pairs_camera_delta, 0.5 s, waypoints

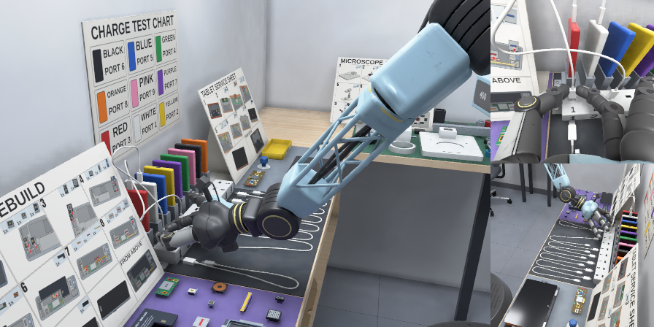R -167 148 1019, -85 21 48, 39 -36 85, 9, tips 0 -17 175, 30 121 161, 0 16 177, -30 126 156. Base. Camera 574, 1 -93 -36

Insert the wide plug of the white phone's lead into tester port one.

position x=+0 y=+4 z=+2 rotation rx=+0.0 ry=+0.0 rz=-0.1 grip=-9 thumb thumb_x=+0 thumb_y=+22 thumb_z=-10 index index_x=+0 index_y=+5 index_z=-5 middle middle_x=+0 middle_y=-36 middle_z=-20 ring ring_x=+0 ring_y=+0 ring_z=+0 | base forward=+0 left=+0 turn_left=+0.0
